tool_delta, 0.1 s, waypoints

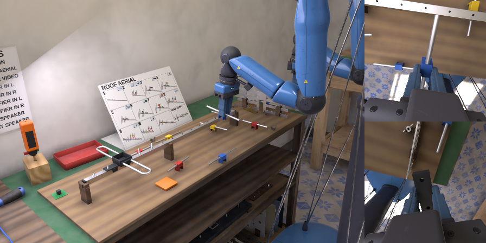R 522 499 1599, -4 100 5, 31 -4 95, 27. L 144 491 1260, -9 99 6, 73 3 68, 19. Base. Camera 666, -2 38 92, 100 4 0

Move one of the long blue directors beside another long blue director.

R501499499500500500474 L499499500500500500481 B500482500
